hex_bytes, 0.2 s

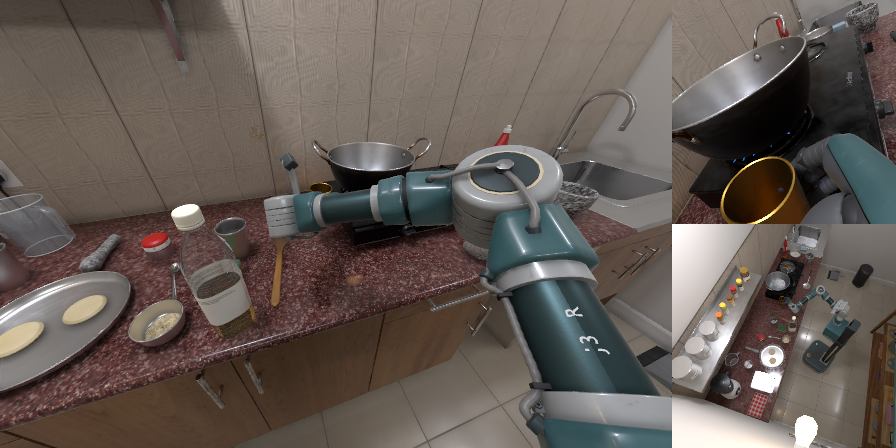R -40 308 544, -24 47 85, 97 3 25, 50, tips 16 11 124, 20 76 126, 3 76 127, -13 74 121, -28 67 109. Base. Head 2 35. Camera 1295, 0 58 82, 100 0 0

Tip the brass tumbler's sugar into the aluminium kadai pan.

68580B8C77F77FC7EFA2D800800800800800800800800800800800800800800800800800800800800
